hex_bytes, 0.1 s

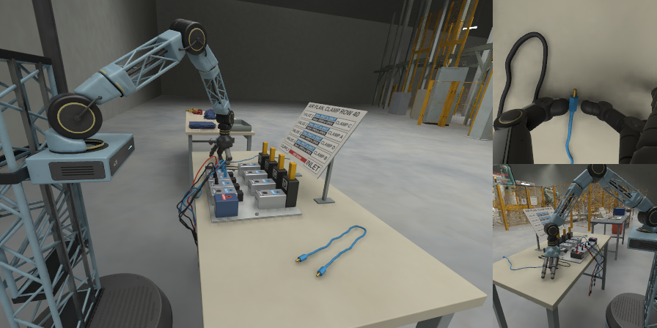R -113 444 1299, -1 100 2, -52 -2 85, 18, tips 0 -22 158, 30 124 157, 0 19 160, -30 125 157. Base. Camera 1309, 2 32 95, 100 -5 0

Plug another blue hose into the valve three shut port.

8017F381D7DB805839E06800800800800800800800800800800800800800800800
